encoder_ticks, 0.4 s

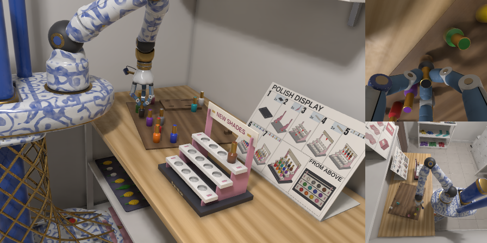R joints -135 -52 -120 137 -78 44 77, 367 45 83, 0 0 -100, 100 -1 0, 10, tips 0 -13 145, 12 7 145, -11 6 146. Torso joints 589. Base. Camera -201 -1143 626, 50 76 -42, 86 -51 10
508,1457,684,3603,1155,2548,2924,10,0,-13,145,12,7,145,-11,6,146,589,0,0,2048

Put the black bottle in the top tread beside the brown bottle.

702,1545,846,3611,1326,2600,2726,11,0,7,133,-13,-7,127,16,-9,125,589,0,0,2048
